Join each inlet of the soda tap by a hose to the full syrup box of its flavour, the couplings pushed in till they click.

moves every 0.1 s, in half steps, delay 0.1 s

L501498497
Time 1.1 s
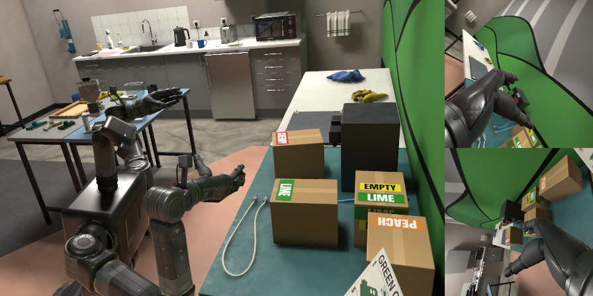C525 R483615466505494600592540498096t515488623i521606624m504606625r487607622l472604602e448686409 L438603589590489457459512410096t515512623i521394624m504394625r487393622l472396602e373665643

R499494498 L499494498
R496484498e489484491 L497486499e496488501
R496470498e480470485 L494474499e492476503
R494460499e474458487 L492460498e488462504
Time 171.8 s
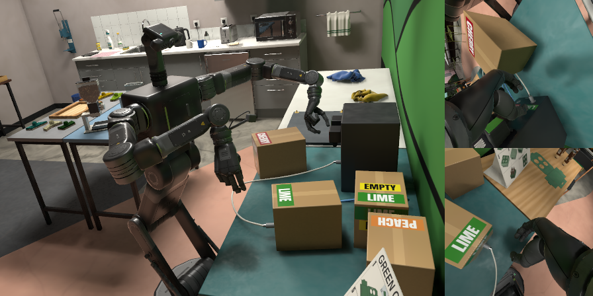C525 R494655509520594528496530405032t515523624i524571625m507570625r490540566l479539559e413620493 L589676647549572451587455522035t515478624i523428625m507428625r490460566l479461560e524618715

L493472507501472523500
L493472507503472525500
L492472506501470526500
Re502500499 L493474507500470524500e502490499
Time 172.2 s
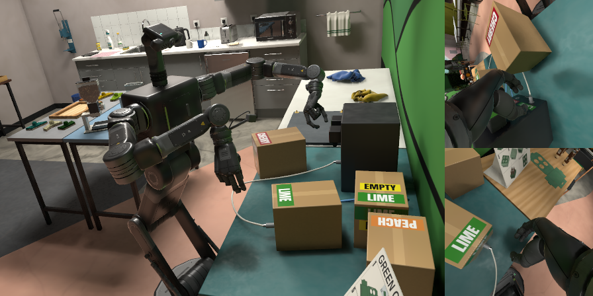C525 R494655509520594528496530405032t515523624i524571625m507570625r490540566l479539559e413620493 L587670649544582464586473543035t515478624i523428625m507428625r490460566l479461560e525617714

L493474507501470523500
L493476505503470525500
L491484504503472525500
L491488501504472524500
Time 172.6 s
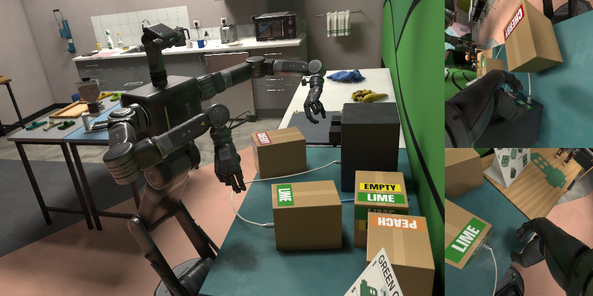C525 R494655509520594528496530405032t515523624i524571625m507570625r490540566l479539559e413620493 L586666650536589473580486559035t515478624i523428625m507428625r490460566l479461560e525615714

L490492500505472525500
L489494498507470527500
L489498498507470524500
L489500498509472523500
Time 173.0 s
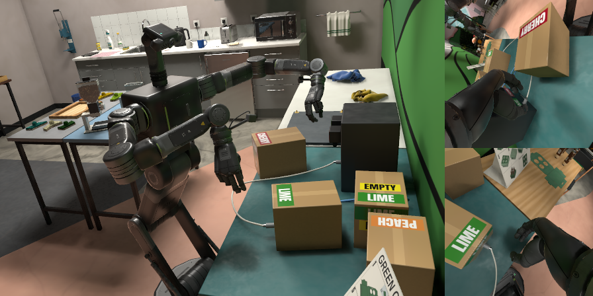C525 R494655509520594528496530405032t515523624i524571625m507570625r490540566l479539559e413620493 L584665651523596483567497574035t515478624i523428625m507428625r490460566l479461560e526615712

L488500496509472523500
L488500496508472526500
L489500498508472526500
L489500498508472526500
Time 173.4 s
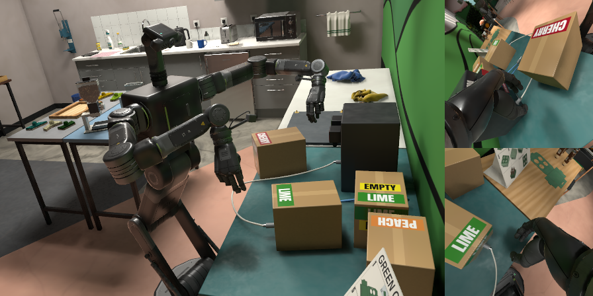C525 R494655509520594528496530405032t515523624i524571625m507570625r490540566l479539559e413620493 L582666651508599492550503587035t515478624i523428625m507428625r490460566l479461560e527615711

L489500498509472523500
L489500498508474522500
L490500500506476520500
L490500500507480517500
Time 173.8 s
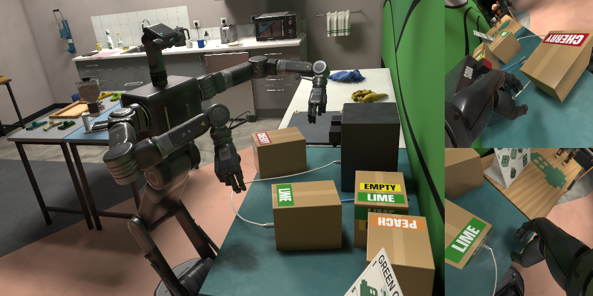C525 R494655509520594528496530405032t515523624i524571625m507570625r490540566l479539559e413620493 L580666651491600498531504595035t515478624i523428625m507428625r490460566l479461560e528615710

L493498500505486511500
L494498499502494506500
hold
hold
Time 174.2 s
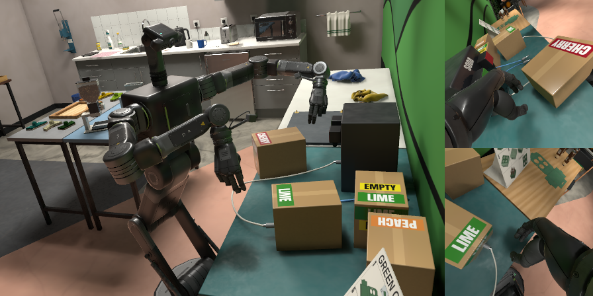C525 R494655509520594528496530405032t515523624i524571625m507570625r490540566l479539559e413620493 L578667651482598500520503598035t515478624i523428625m507428625r490460566l479461560e528615710

hold
B500498500
B502491499
B505480499
L495494493502500499500 B508468498
